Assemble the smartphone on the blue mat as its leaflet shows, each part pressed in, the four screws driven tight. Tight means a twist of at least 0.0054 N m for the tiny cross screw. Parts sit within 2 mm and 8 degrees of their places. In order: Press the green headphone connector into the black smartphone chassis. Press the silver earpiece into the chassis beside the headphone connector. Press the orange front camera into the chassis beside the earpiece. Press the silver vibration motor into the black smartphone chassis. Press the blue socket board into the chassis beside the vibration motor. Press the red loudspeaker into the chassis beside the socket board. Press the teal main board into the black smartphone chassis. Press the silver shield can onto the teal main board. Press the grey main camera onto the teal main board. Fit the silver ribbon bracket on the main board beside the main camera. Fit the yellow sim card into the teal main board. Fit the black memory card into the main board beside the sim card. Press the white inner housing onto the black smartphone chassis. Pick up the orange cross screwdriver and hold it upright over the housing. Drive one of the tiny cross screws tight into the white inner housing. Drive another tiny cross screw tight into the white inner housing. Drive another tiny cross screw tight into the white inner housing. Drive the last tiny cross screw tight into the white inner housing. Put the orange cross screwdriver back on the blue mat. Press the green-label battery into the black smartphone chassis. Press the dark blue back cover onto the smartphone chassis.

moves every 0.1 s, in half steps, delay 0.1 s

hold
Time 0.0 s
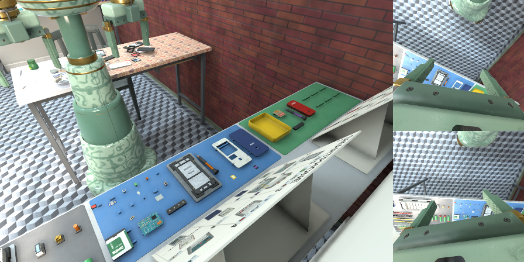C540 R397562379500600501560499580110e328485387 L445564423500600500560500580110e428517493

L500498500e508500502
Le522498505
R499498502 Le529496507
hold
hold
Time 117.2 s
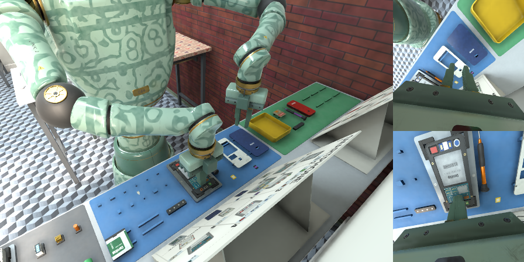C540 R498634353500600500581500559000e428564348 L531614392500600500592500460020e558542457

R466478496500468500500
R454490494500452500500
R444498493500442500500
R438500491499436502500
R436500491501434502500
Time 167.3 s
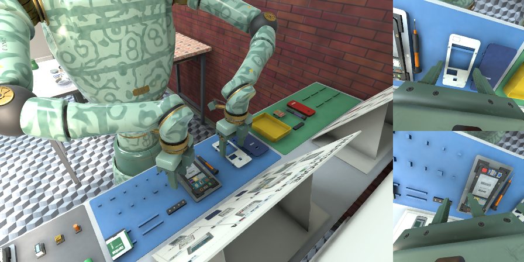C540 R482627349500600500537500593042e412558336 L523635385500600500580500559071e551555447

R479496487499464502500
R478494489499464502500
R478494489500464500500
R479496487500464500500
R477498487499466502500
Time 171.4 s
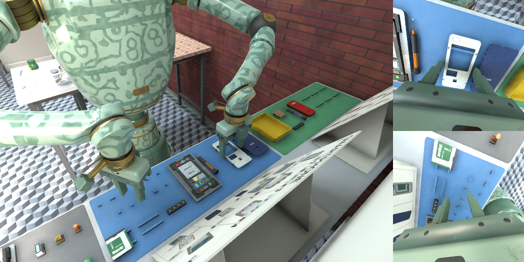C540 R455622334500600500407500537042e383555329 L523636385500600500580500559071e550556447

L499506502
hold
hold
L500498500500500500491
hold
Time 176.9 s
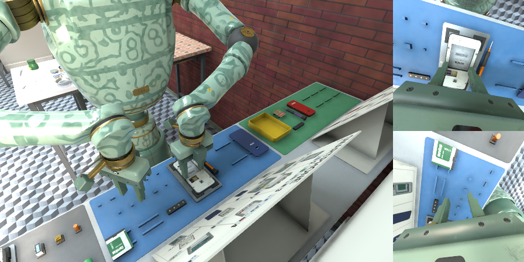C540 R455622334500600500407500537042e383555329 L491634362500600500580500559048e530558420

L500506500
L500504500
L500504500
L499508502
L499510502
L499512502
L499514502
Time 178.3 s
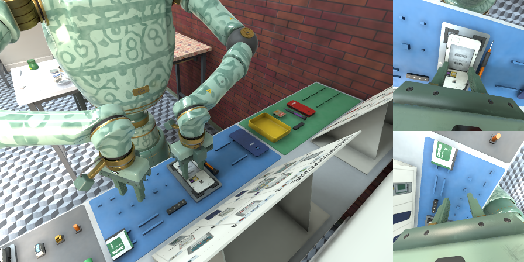C540 R455622334500600500407500537042e383555329 L492635362500600500581500559031e529559420

L554482527500496500500
L558492530500496500500
L549498525500496500500
L529508515
L512514508
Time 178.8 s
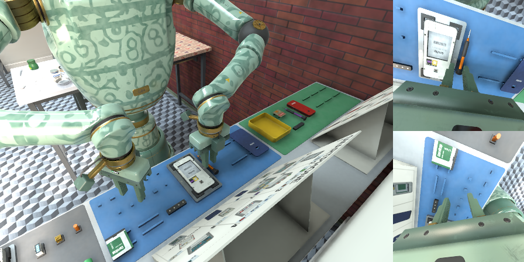C540 R455622334500600500407500537042e383555329 L504632368500600500579500562020e539556428

L505512504
hold
L500502500
hold
hold
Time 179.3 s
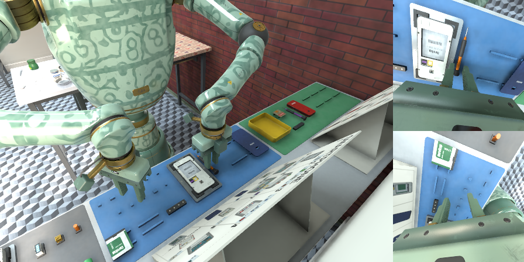C540 R455622334500600500407500537042e383555329 L505634368500600500579500562020e539557429

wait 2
L499502502
L499506502
L499510502
L498510501
L498508501
L499506502
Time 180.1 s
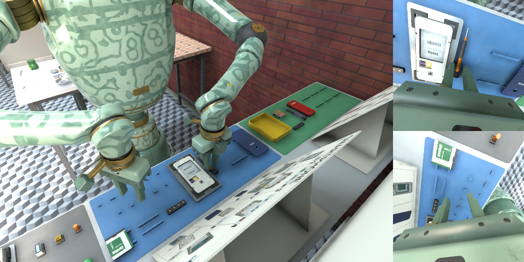C540 R455622334500600500407500537042e383555329 L505636369500600500579500562020e539558429

L499506502
L500506500
L500504500
L500500500
hold
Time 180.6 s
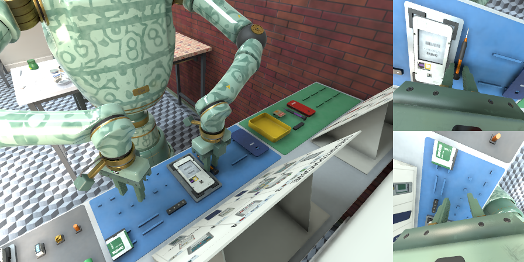C540 R455622334500600500407500537042e383555329 L505637369500600500579500562020e538559429

hold
hold
hold
hold
hold
L500498500500500500488
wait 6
L501498502
L503498503
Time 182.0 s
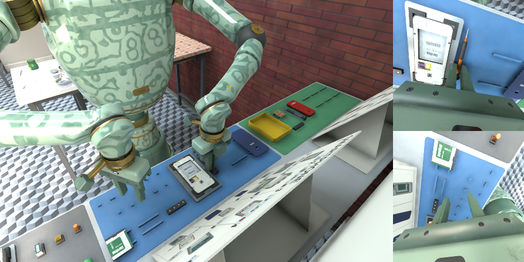C540 R455622334500600500407500537042e383555329 L505637369500600500579500562010e538559429

L505498506
L505500506
L505500506
L505500504
L505498504
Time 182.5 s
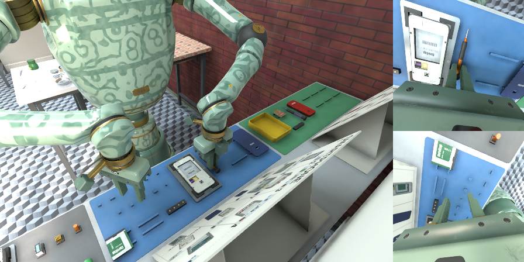C540 R455622334500600500407500537042e383555329 L506637370500600500579500562010e539559430

L503500503
L501500502
L501500502
L501500502500500500514
hold
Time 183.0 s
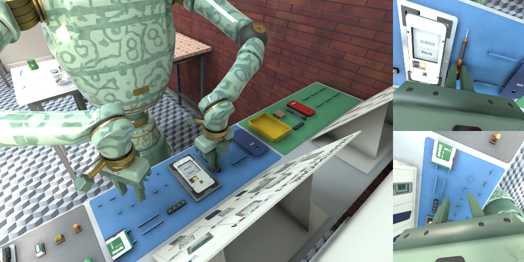C540 R455622334500600500407500537042e383555329 L507637370500600500579500562010e540559431

hold
hold
hold
hold
L490492512
L480488523
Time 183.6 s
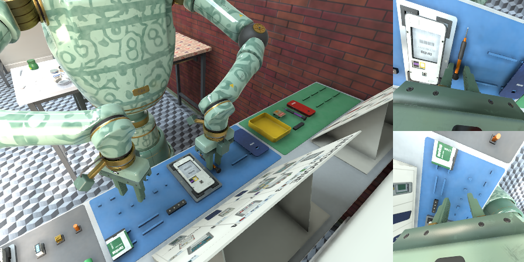C540 R455622334500600500407500537042e383555329 L507637370500600500579500562024e540559431

L476490530
L476494530
L483498522
L490500514
L493500508
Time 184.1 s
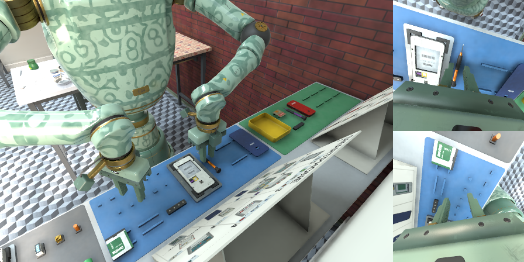C540 R455622334500600500407500537042e383555329 L502635377500600500579500562024e542558434

hold
hold
hold
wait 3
L498502499500500500493
L498506499
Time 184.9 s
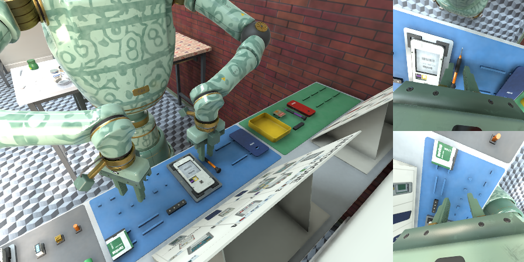C540 R455622334500600500407500537042e383555329 L501635378500600500579500562024e542558434

L498510499
L501510498
L501510498
L500510500
L499508502
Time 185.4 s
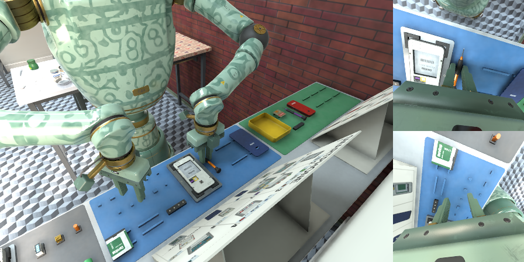C540 R455622334500600500407500537042e383555329 L501638377500600500579500562017e541560434

L499506502
L500506500
L500500500
hold
hold
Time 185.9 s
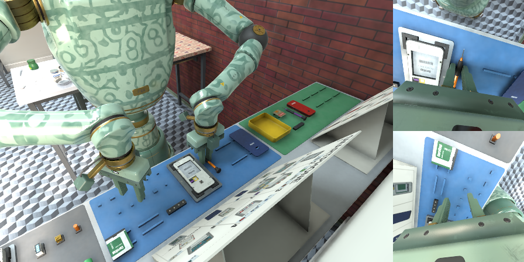C540 R455622334500600500407500537042e383555329 L501639378500600500579500562016e541561434

hold
hold
hold
L500498500
L500498500498500499483
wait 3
